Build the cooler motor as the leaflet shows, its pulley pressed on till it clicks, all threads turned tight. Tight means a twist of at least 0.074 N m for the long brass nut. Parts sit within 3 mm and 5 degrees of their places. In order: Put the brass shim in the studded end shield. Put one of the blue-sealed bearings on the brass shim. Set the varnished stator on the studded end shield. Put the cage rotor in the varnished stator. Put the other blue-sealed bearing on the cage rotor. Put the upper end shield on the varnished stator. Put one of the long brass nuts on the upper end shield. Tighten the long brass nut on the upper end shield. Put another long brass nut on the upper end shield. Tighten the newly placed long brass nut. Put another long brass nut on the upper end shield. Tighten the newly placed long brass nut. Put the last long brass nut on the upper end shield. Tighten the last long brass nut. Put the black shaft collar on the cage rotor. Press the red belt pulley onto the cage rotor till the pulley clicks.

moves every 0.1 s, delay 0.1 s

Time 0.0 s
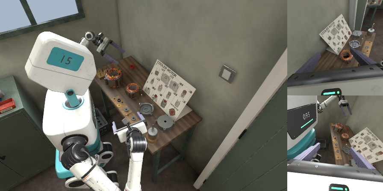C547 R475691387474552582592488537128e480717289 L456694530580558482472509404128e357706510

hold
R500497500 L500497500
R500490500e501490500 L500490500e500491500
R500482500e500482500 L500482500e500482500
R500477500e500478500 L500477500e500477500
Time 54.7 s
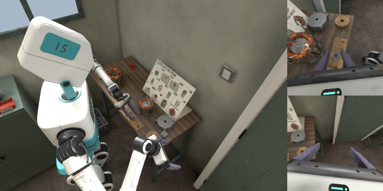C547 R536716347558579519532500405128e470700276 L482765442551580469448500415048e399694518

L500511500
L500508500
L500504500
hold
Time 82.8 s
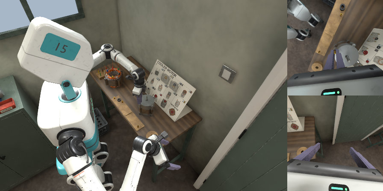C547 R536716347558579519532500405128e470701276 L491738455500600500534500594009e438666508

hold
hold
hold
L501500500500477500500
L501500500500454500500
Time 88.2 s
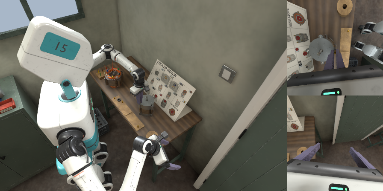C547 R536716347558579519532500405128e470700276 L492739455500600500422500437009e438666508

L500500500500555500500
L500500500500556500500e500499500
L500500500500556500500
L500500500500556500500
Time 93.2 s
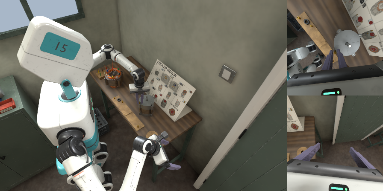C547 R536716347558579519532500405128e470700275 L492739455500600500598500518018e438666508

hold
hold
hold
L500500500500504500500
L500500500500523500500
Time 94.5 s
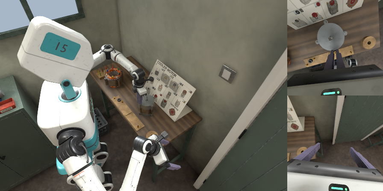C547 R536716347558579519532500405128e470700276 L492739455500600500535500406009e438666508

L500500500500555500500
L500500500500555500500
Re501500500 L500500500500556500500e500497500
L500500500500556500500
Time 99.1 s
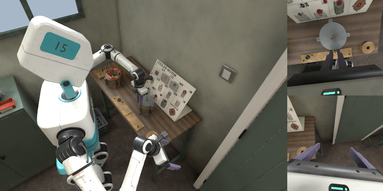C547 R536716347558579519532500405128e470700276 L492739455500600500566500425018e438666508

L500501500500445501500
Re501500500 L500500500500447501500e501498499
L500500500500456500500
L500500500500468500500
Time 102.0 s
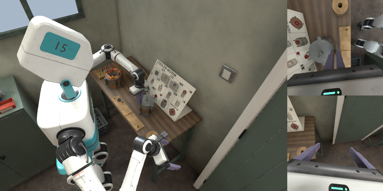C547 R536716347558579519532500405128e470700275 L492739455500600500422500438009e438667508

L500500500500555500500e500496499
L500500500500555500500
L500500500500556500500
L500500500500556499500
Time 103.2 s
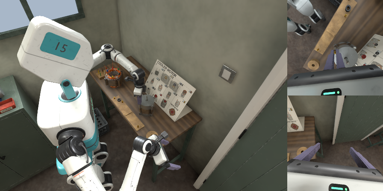C547 R536716347558579519532500405128e470700275 L492739455500600500525500597009e438666508

L500500500500506500500
hold
hold
hold
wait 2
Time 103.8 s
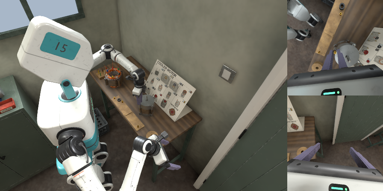C547 R536716347558579519532500405128e470700275 L492739455500600500535500594018e438666508

L500500500500476500500
L500500500500453500500
L500500500500445500500
L500500500500445500500e499499500
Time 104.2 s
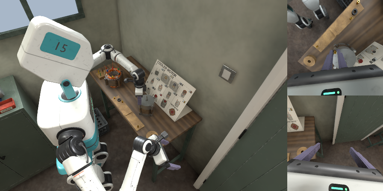C547 R536716347558579519532500405128e470700275 L492739455500600500491500600018e438667508

L500500500500445500500
L500499500500444500500
L500499500500444500500
L500500500500444500500e500498500
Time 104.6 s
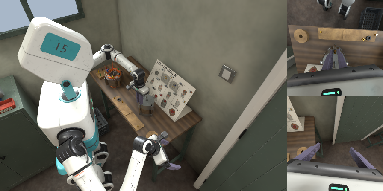C547 R536716347558579519532500405128e470700275 L492739455500600500420500560018e438667508

L500501500500444500500
L500500500499445500500
L500500500499445500500
L500500500500444500500
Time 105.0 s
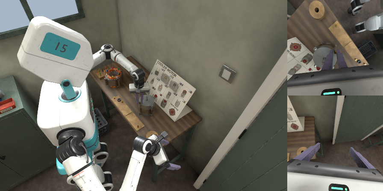C547 R536716347558579519532500405128e470700275 L492739455500600500402500481018e438666508

L500500500500444500500e501498499
Re500502501 L500500500500445500500
L500500500500445500500
L500500500500444500500
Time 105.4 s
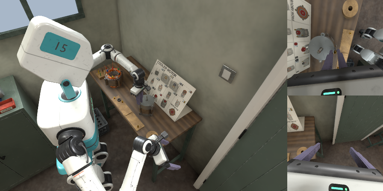C547 R536716347558579519532500405128e470700275 L491739455500600500448500414018e438666508

L500500500500444500500e500498500
L500500500500444500500
L500500500500444500500
L500501500500445500500
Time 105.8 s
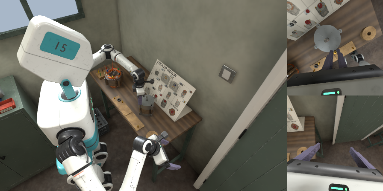C547 R536716347558579519532500405128e470700276 L492739455500600500530500405018e438666508

L500500500500445500500e501499500
L500500500500444500500
L500500500500444500500
L500500500500446500500
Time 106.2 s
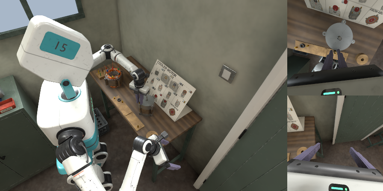C547 R536716347558579519532500405128e469700276 L492739455500600500591500458018e438666508

L500500500500456500500e501498500
L500500500500469500500
L500500500500483500500
L500500500
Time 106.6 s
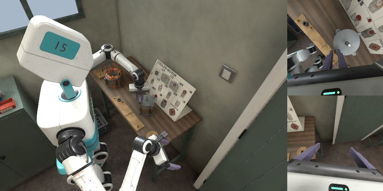C547 R536716347558579519532500405128e469700276 L492739455500600500599500515018e438666508

hold
L500500500500500500482
hold
hold
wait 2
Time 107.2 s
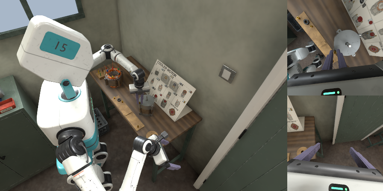C547 R536716347558579519532500405128e469700276 L492739455500600500598500518017e438666508

hold
L500500500500504500500
L500500500500524500500
L500500500500544500500
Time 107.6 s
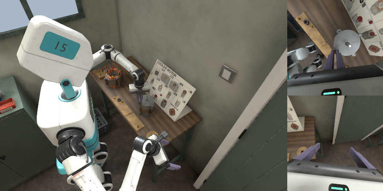C547 R536716347558579519532500405128e469700276 L492739455500600500599500515009e438666508

L500500500500553500500
L500500500500555500500
L500500500500556500500e501498500
L500500500500556500500
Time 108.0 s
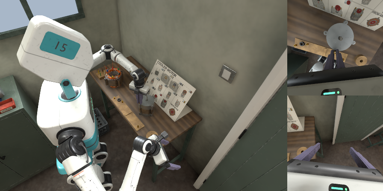C547 R536716347558579519532500405128e469700276 L492739455500600500589500454009e438667508

L500500500500556500500
L500500500500556500500
L500500500500556500500
Re501500500 L500500500500555500500e500497500
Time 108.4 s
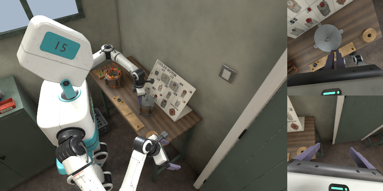C547 R536716347558579519532500405128e469700276 L492739455500600500514500401009e438667508

L500500500500555500500
L500500500500556500500
L500500500500556500500
L500500500500556500500
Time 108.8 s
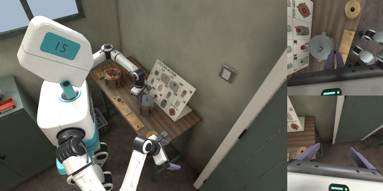C547 R536716347558579519532500405128e470700275 L492739455500600500436500423009e438666508

L500500500500556500500
L500500500500555500500e499497500
L500500500500555500500
L500500500500556500500
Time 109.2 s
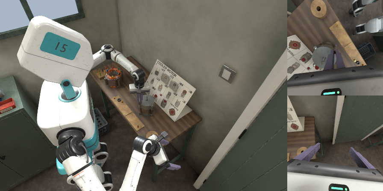C547 R536716347558579519532500405128e470700275 L492739455500600500400500496009e438666508

L500500500500556500500
L500500500500556500500
L500500500500555500500
L500500500500555500500e499499501
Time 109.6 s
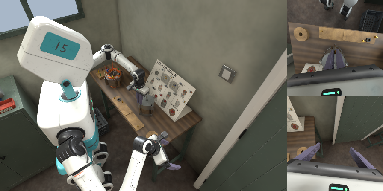C547 R536716347558579519532500405128e470700276 L492739455500600500430500572009e438667508

L500500500500556500500
L500500500500554500500
L500500500500543500500
L500500500500530500500
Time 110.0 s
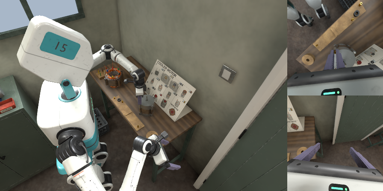C547 R536716347558579519532500405128e470700275 L492739455500600500504500600009e438667508

L500500500500516500500
hold
hold
L500500500500501500514
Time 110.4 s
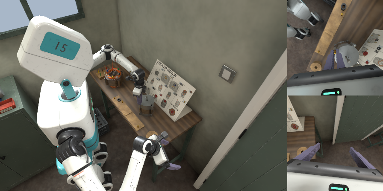C547 R536716347558579519532500405128e470700275 L492739455500600500531500595010e438667508

hold
hold
hold
L500500500500500500500
hold
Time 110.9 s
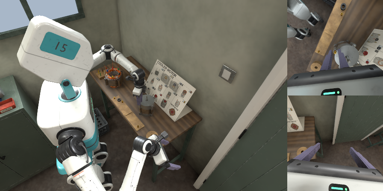C547 R536716347558579519532500405128e470700275 L492739455500600500531500595024e438667508

L500499500
L500493500500498500500
L500487499500495500500
L499482495500483500500e502489498
L499482489500471500500e505489496
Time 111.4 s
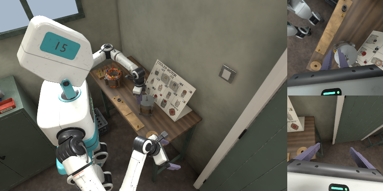C547 R536716347558579519532500405128e470700275 L491736455500600500525500597024e438666508

Re500503501 L498490481500463500500e509493492
L498501476500458500500e513497489
L498510475500456500500
L498513477500455500500
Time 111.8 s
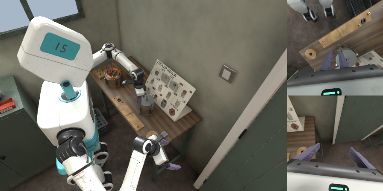C547 R536716347558579519532500405128e470701276 L491732448500600500476500597024e442662505

L498515479499455500500
L498515480499455500500
L498516481500455500500
L498517481500455500500
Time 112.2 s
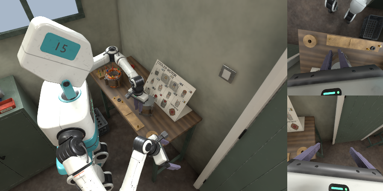C547 R536716347558579519532500405128e470701276 L490739437500600500416500554024e447665500

L499518482500455499500
L499520483500455499500e509509489
L499521485499455500500e507510491
L498522486499455500500
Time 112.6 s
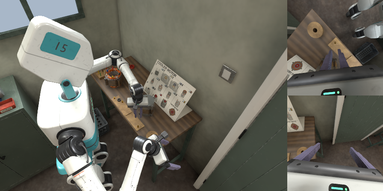C547 R536716347558579519532500405128e470701276 L489748430500600501401500489024e452669494

L499524489500457500500
L499525490500460499500
L499524494500467499500
L500520498500476500500
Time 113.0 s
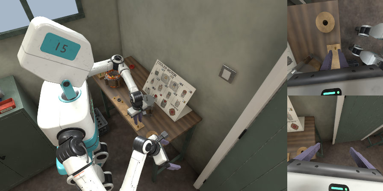C547 R536716347558579519532500405128e470701276 L489758425500600501425500434024e454676490

L501515500500488500500
L500511500
L500506500
hold
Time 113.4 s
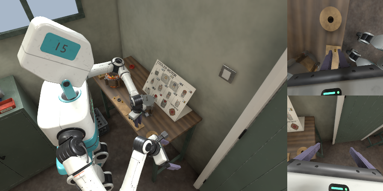C547 R536716347558579519532500405128e470701276 L489765425500600501437500423024e455680489

hold
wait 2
L500505500500499500500
L500511500500498500500
L499513500
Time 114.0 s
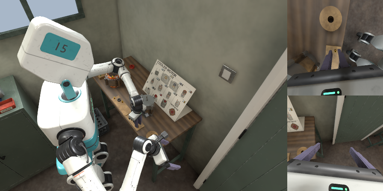C547 R536716347558579519532500405128e470701276 L489766425500600501437500422024e455681489

L500510500500500500476
L500505500
L500502500
hold
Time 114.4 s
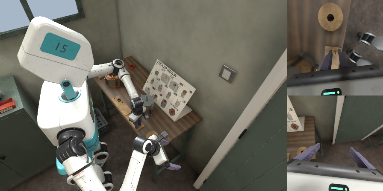C547 R536716347558579519532500405128e470701276 L489770425500600501438500422022e454683488

hold
hold
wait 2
L500494500500499500500
L500486500500495500500
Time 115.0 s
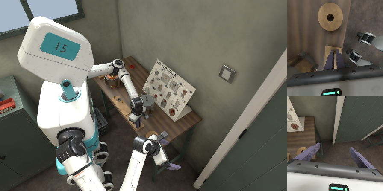C547 R536716347558579519532500405128e470701276 L489770425500600501438500422009e454683488

L501473502500484500500
L503463504500472500500
L505458509500463500500
L508458514500459500500e496480509
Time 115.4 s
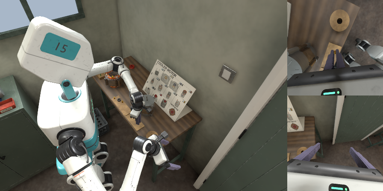C547 R536716347558579519532500405128e470701276 L490757426500600500465500406009e454679490

L511462519500457500500e494478511
L513467523500456500500e493482511
L515472526500456501500
L516475528500457501500
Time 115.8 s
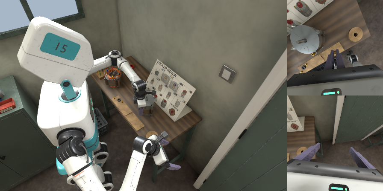C547 R536716347558579519532500405128e470701276 L494741435500600500529500404009e451670495

L517478530500456500500
L518481531501456500500
L519485533501457500500
L521487534501457500500
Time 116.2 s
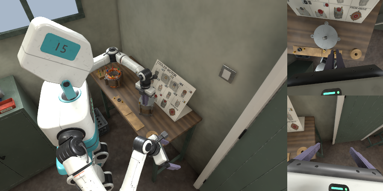C547 R536716347558579519532500405128e470701276 L501732446499600500577500436009e448666499

L521488536500457499500
L521490537500457499500
L521493537501460500500
L520496534501465500500
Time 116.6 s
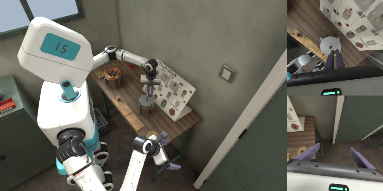C547 R536716347558579519532500405128e470701276 L511727464500600499600500504009e446664501

L515504525501474500500
L509511515501483499500
L504513507501492499500
L501510502500497500500
